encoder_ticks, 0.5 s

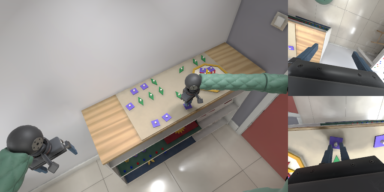R joints 44 58 -60 115 65 -89 46, 649 -314 45, 0 0 -100, -10 100 0, 23. L joints 82 72 -75 122 92 -97 49, 626 396 323, 0 0 -100, 0 100 0, 110. Torso joints 800. Base. Camera 264 186 990, 51 -26 -82, -55 -83 -8
2550,2706,1360,3361,2782,1030,2570,23,2978,2873,1197,3438,3090,941,2610,110,800,0,0,2048

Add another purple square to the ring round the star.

2540,2702,1356,3350,2771,1042,2569,23,2978,2873,1197,3438,3090,941,2610,110,800,0,0,2048
